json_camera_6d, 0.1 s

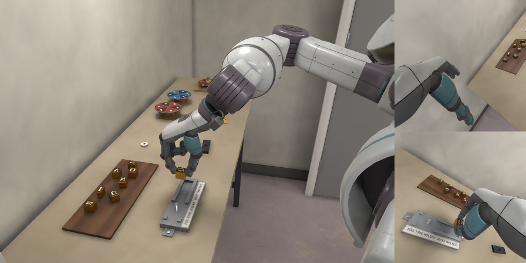R -43 95 771, 0 89 46, -94 -17 31, 9, tips 21 35 153, 24 75 155, 9 55 79. L -307 115 329, 1 88 47, 77 29 -56, 119, tips 21 14 152, 30 -130 154, 6 -130 154. Camera 519, -1 -89 -46
{"right": {"position": [-0.043, 0.095, 0.771], "rotation": [-0.353, 0.432, -0.830, -0.936, -0.167, 0.311], "gripper": 0.009, "thumb": [0.021, 0.035, 0.153], "index": [0.024, 0.075, 0.155], "middle": [0.009, 0.055, 0.079]}, "left": {"position": [-0.307, 0.115, 0.329], "rotation": [0.634, -0.365, 0.682, 0.773, 0.292, -0.563], "gripper": 0.119, "thumb": [0.021, 0.014, 0.152], "index": [0.030, -0.130, 0.154], "middle": [0.006, -0.130, 0.154]}}

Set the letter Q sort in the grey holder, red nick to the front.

{"right": {"position": [-0.027, 0.105, 0.786], "rotation": [-0.296, 0.439, -0.848, -0.955, -0.133, 0.264], "gripper": 0.000, "thumb": [0.023, 0.052, 0.149], "index": [0.027, 0.059, 0.149], "middle": [0.009, 0.055, 0.079]}, "left": {"position": [-0.307, 0.116, 0.329], "rotation": [0.634, -0.364, 0.683, 0.773, 0.290, -0.564], "gripper": 0.119, "thumb": [0.021, 0.014, 0.152], "index": [0.030, -0.130, 0.154], "middle": [0.006, -0.130, 0.154]}}
